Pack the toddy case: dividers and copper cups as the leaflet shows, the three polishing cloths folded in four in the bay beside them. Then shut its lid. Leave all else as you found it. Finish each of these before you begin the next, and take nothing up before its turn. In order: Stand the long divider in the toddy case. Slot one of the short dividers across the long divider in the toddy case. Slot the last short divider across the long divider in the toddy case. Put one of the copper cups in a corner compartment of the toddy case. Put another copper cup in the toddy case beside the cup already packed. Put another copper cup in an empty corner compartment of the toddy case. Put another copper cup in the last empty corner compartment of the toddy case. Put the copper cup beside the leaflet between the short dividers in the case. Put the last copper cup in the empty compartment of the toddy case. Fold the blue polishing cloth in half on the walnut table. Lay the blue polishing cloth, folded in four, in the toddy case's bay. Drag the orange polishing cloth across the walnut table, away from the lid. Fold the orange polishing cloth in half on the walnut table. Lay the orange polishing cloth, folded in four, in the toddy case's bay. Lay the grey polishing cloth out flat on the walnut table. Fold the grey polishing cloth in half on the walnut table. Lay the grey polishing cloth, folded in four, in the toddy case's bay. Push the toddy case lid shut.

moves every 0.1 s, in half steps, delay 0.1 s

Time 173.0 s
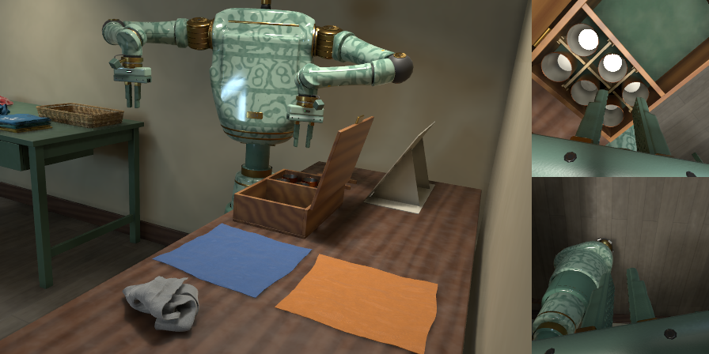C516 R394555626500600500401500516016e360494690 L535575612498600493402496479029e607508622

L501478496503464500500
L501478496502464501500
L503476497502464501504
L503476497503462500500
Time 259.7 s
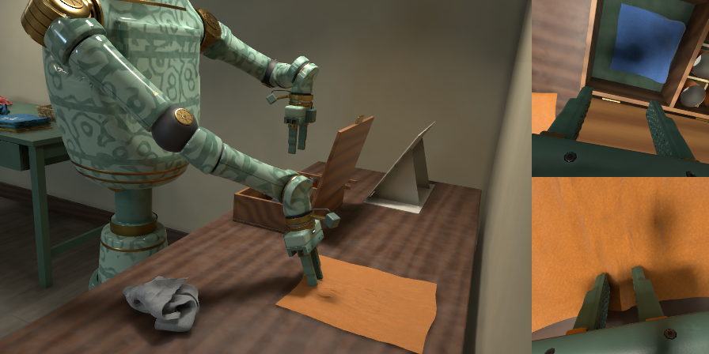C516 R538626482531594485459500409026e459540472 L527570568501600500544500590061e507519638

hold
hold
R497506497
R497506497500502500493
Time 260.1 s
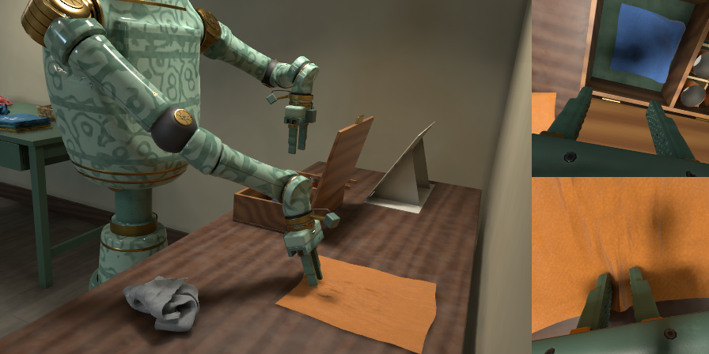C516 R538626482532594486459500409021e459541472 L527570568501600500544500590061e507519638

hold
R497504497
R497504497500500503500
R498506499500500503493
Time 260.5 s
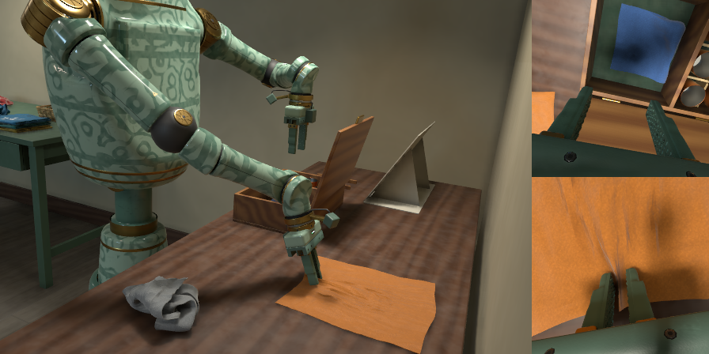C516 R538626482532594485458500409015e458541472 L527570568501600500544500590061e507519638

R498506499500500500493
R496504499500500500495
hold
hold
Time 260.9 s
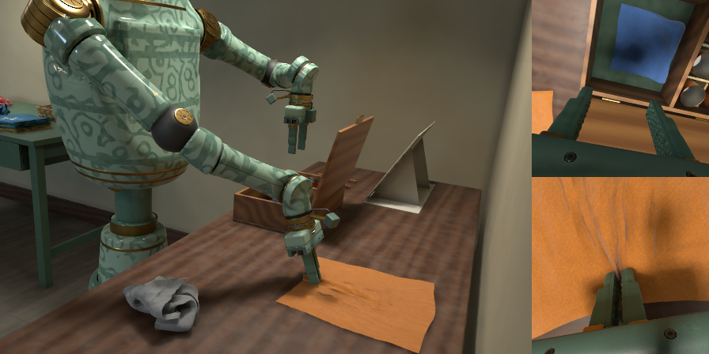C516 R538626482531594486458500409006e459541472 L527570568501600500544500590061e507519638

hold
R497506497
hold
hold
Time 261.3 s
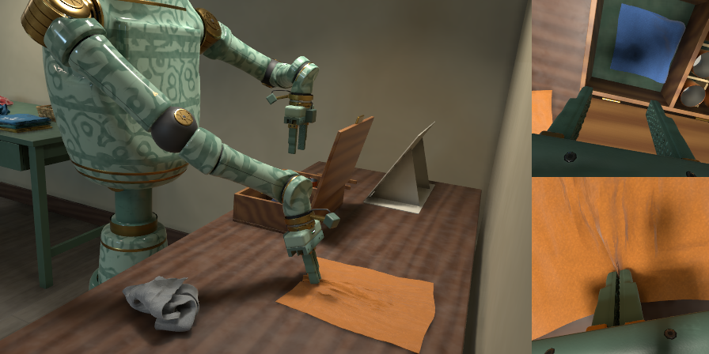C516 R538626482531594486458500409002e459540472 L527570568501600500544500590061e507519638

R497504497
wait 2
R490498502
R481494507
R468490512
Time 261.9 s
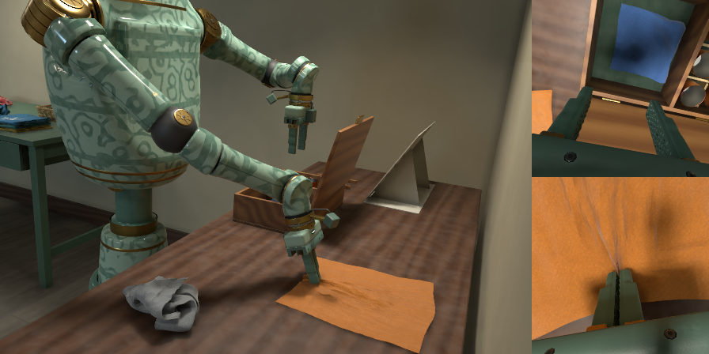C516 R537626483531594486458500409002e457542470 L528570568501600500544500590061e507519638

R456492518
R449496523
R444500526
R443500527
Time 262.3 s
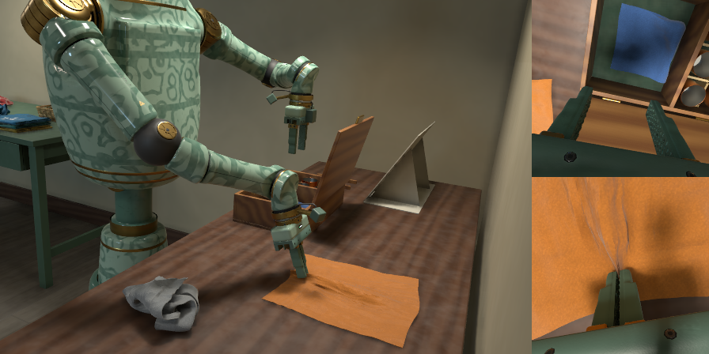C516 R528624487532594486458500409002e449548462 L527570568501600500544500590061e507519638

R441500529
R441502529499498502500e467520483
R441502529e469518487
R441502526e467518490
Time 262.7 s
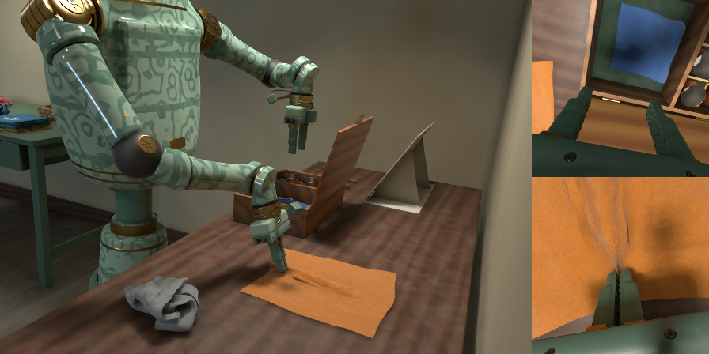C516 R516624492532594485458500409002e441553459 L527570568501600500544500590061e507519638

R443502527
R443502527
R443502527
R449500523
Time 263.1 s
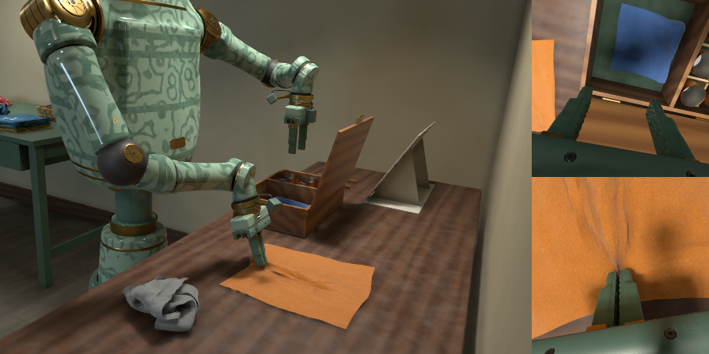C516 R504624498532594485458500409002e434557458 L527570568501600500544500590061e507519638

R458500522
R469500515
R478502510
R489500504
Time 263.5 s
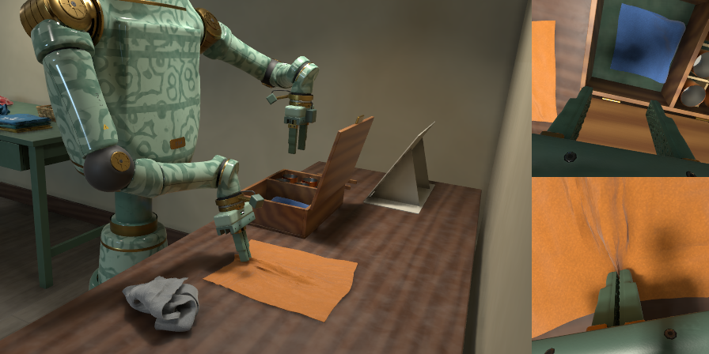C516 R496624502531594485458500409002e429559458 L527570568501600500544500590061e507519638

hold
hold
hold
B496500500
B484500500
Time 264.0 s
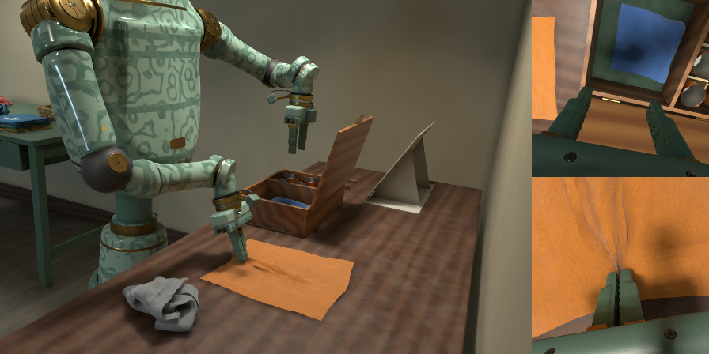C516 R496624502531594485458500409002e428559459 L527570568501600500544500590061e507519638

B468500500
B454500500
B447500500
R496498502500500500500 B447500500
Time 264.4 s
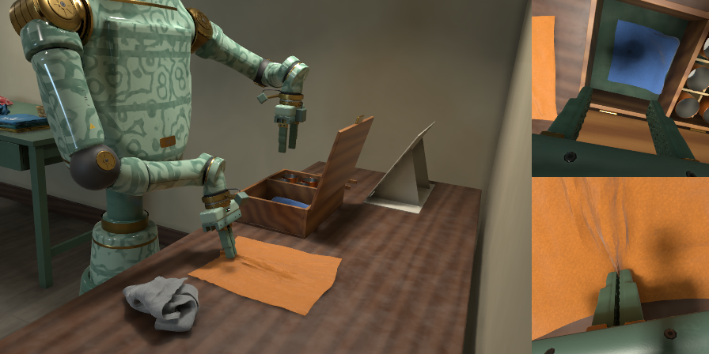C516 R483624509531594485458500409002e413559466 L515570574501600500544500590061e492519645

B455500500
B468500500
B485500500
R504502498
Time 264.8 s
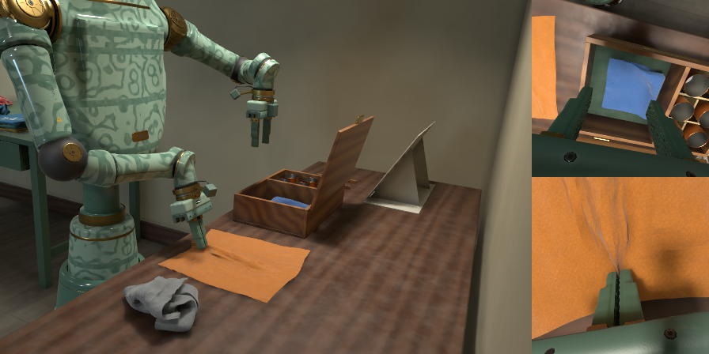C516 R467624517531594485458500409002e401559472 L499570582501600500544500590061e479519652

hold
hold
hold
hold
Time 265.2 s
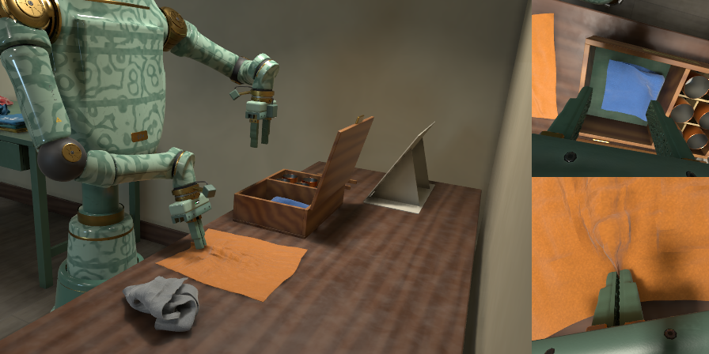C516 R468624516531594485458500409002e401559472 L500570582501600500544500590061e480519651

hold
hold
hold
hold
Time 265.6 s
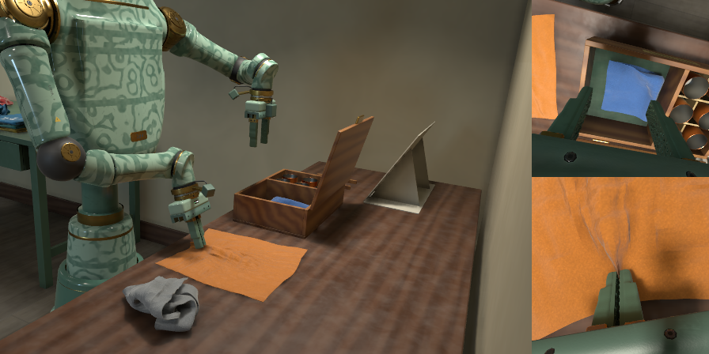C516 R468624516531594485458500409002e401559472 L500570582501600500544500590061e480519651

R499498502500500500528
R500500500
hold
hold
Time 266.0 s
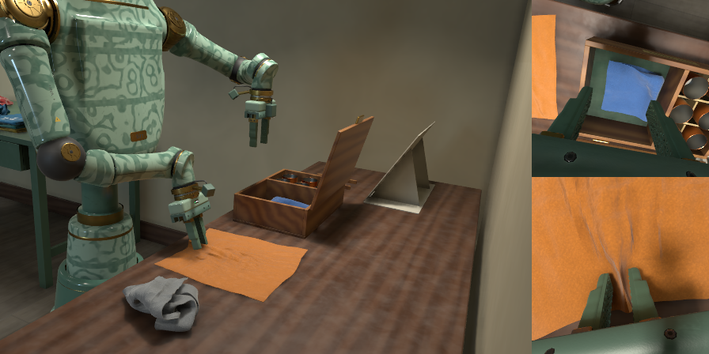C516 R468624516531594485458500409030e401559472 L500570582501600500544500590061e480519651

hold
hold
R496484502500500500509 L500500494500506500500
R493466502500500500520 L499502489500512500497
R491454498499494502500 L499502483500518500500
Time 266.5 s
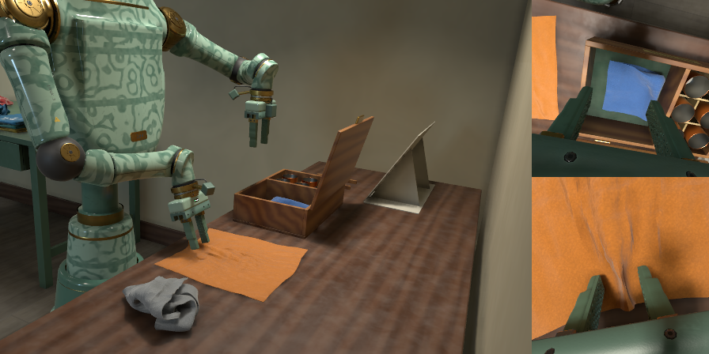C516 R467621517531594486458500409050e400559472 L500570581500600500548500588059e480520650

R492452494499488502500 L500502479500522500500
R501458483499480504500 L501504474500528500500
R508466472496472507500 L501506472500532500500
R510472467497466510500 L500506469500532500500
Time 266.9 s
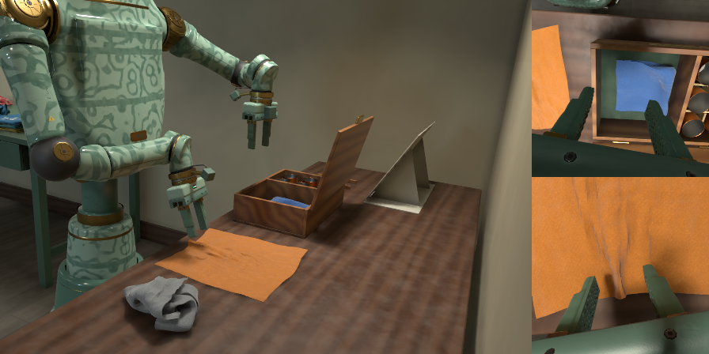C516 R467612513530595488471498404050e401557467 L500571576500600500564500577058e482523646

R510472467498466509500e518470455 L500506469500532500500
R510472467498466509500 L499504470501532498497
R510472467498466509500 L499504470498532499500
R509474465498466509500 L499506470498532499500
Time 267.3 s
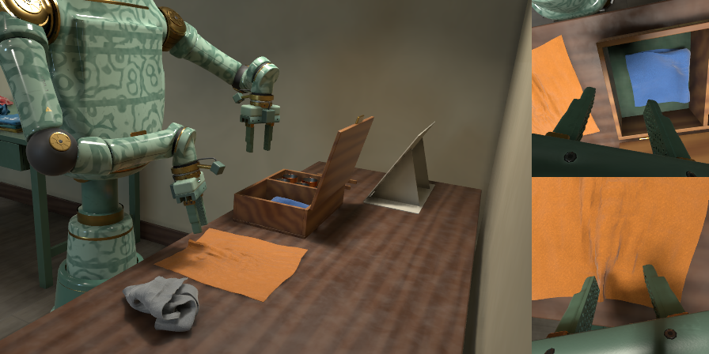C516 R469607506526596494496495400050e404551458 L500572569500600500580500560055e484527640

R509472465496466507500 L499506470500532500500
R510472467496466507500 L499504470500532500500e504520467
R510472467497466510500 L502504470500532500500
R509472465497466510500 L501506472500532500500
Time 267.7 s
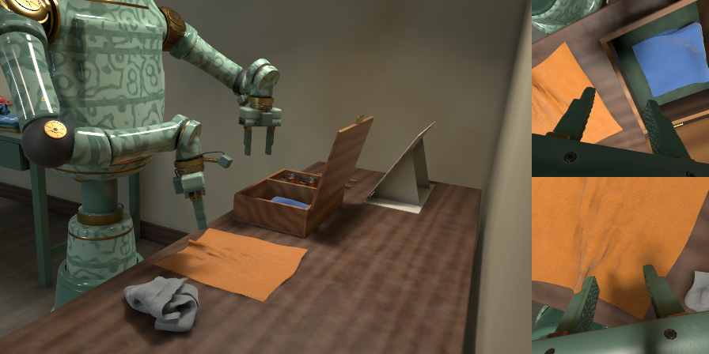C516 R471601499522598498521493403050e406545451 L500574563500600500592500540055e485531633

R509472465498466509500 L499506470501532498497
R510472467498466509500 L499504470498534499500
R509472465498466509500 L499504470498534499500
R509472465496466507500 L501506472500532500500
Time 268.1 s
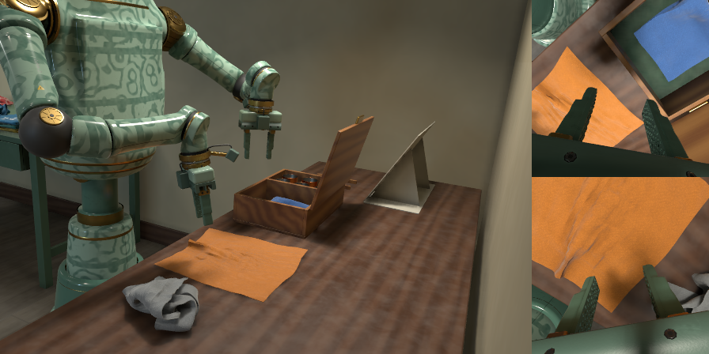C516 R473596492516599501545493411050e408539446 L500575557500600500599500517052e486533627

R509474465496466507500 L499506470500532500500
R509472465496466507500 L502506470500532500500e500518466
R509472465498466509500 L506506468500532500500e499520465
R509472465498466509500 L513510466500532500500
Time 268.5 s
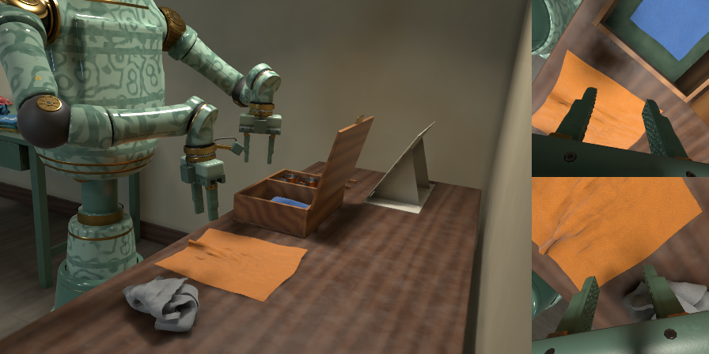C516 R475590485510599502566494425050e409534442 L500576551499600500600501494052e486536620

R509472465498466509500 L520512464498532499500
R509472465496466507500 L524514465498532499500
R509472465496468507500 L523514467500532497500
R507476470496470507500 L523512470500528497500
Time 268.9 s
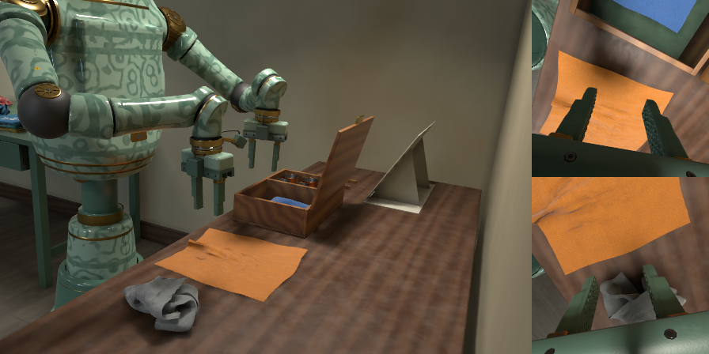C516 R477584477504600501583497444050e412529440 L505579543499600500596501471052e486539611

R506478474498474506500 L519510474498524499500
R506484481499482504500 L514506480498516499500
R503488487497488503500 L509504487500510500500
L504502493500506500500
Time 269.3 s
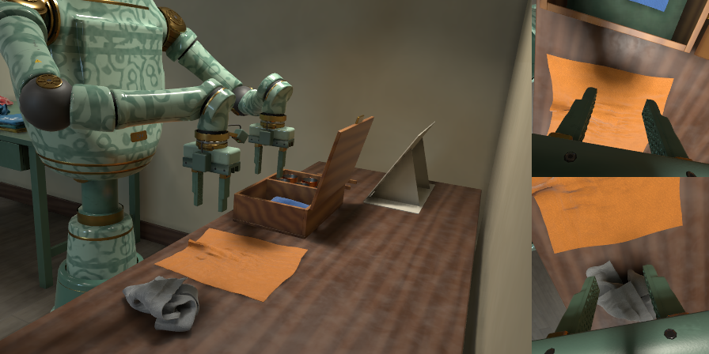C516 R478581473500600500590500457050e413526439 L508581539500600500591500458052e486540606

hold
hold
hold
hold
R499512502 L496512499
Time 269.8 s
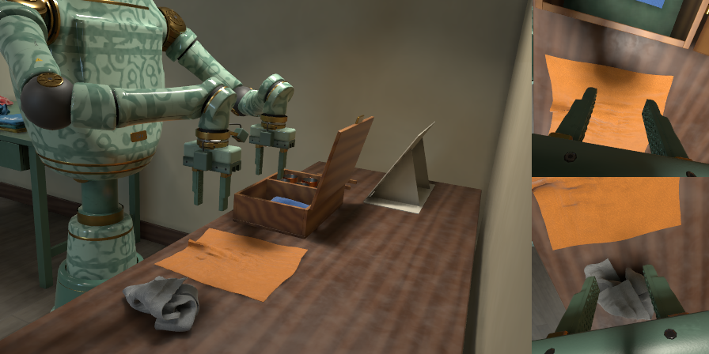C516 R478581473500600500590500457050e413526439 L508581539500600500590500457052e486540606

R499528504502498501500 L491526495e482520493
R499546510 L488544490500498500500
R501558511500496500500 L486558486
R500570513 L483570486500498497500
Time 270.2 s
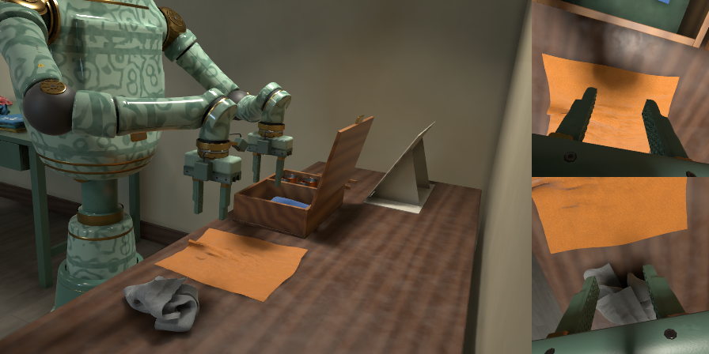C516 R478590474500600500591500459050e413530442 L506590537499600500591501458052e481545603

R498578514500496500500 L480576483500498497500
R498580514500496500500 L479578482
R501580514500494500500 L480580483500498500500
R501580511 L483580486
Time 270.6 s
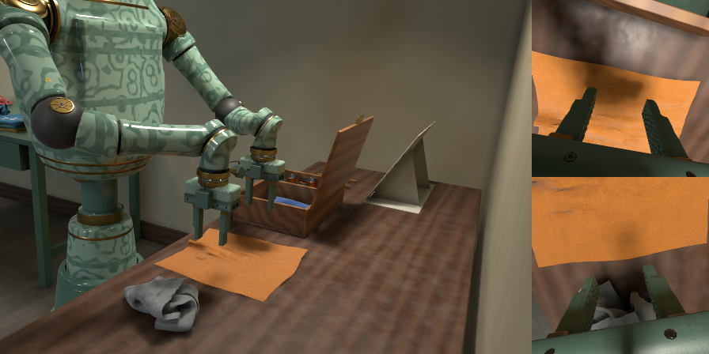C516 R478606477499600500592501462050e413538449 L502606533500600500591500459052e475551600

R499578507 L488580490498498499500
R499570504500498497500 L492570494
R500560503 L496560499
R500544500 L500544500
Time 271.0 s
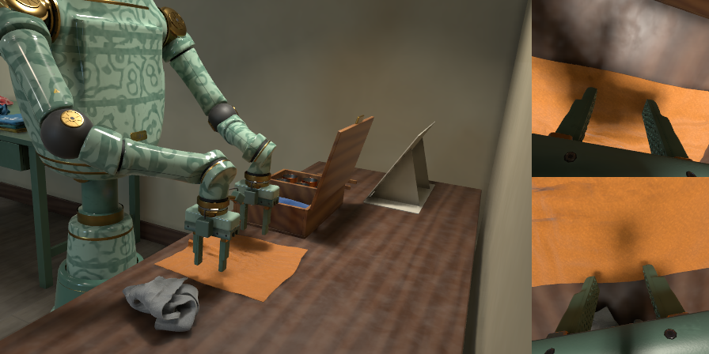C516 R478620478499600500593501463050e413542454 L500620532500600500592500460052e472553597

R500528500 L500530500
R500514500 L500514500
R500504500
hold
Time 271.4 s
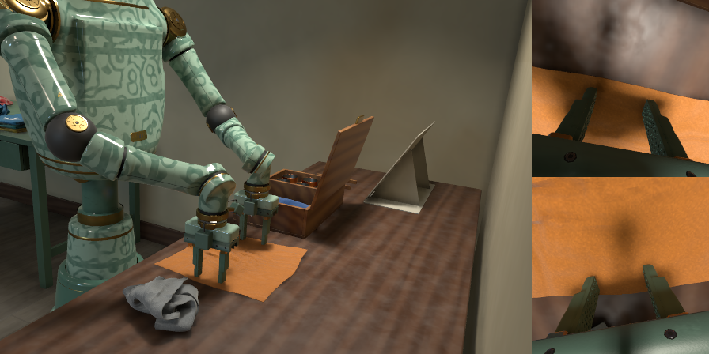C516 R478626478500600500593501463050e414544457 L500625532500600500592500460052e470554596

hold
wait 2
R500502500 L500502500
R500504500 L500504500
R499504502 L500504500
